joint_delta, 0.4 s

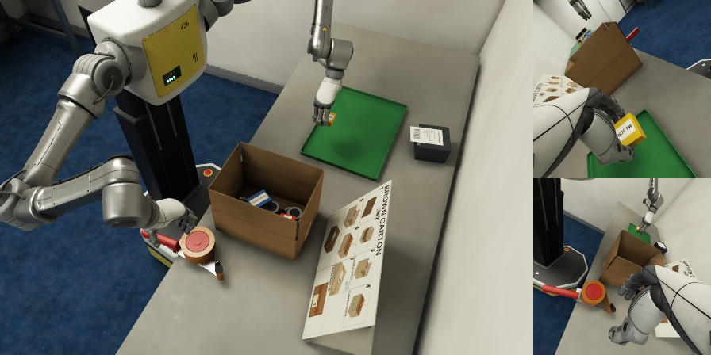R joints 16 72 7 121 106 -99 -41, 461 -422 1083, -2 -17 -98, 11 98 -17, 60, tips 12 13 134, 25 89 135, 6 89 136, -11 89 131. L joints 68 85 -93 129 90 -31 -31, 490 293 930, 7 10 -99, -15 98 9, 45, tips 13 -19 134, 25 -80 136, 7 -80 136, -11 -81 131. Torso joints 781. Base. Camera 964 -681 1992, -36 48 -80, 81 59 -1

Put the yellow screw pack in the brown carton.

R498500501500499501499500t500500500i500500500m500500500r500500500 L601417541534461411724485t501486498i499508499m500504499r500502500 B500500500
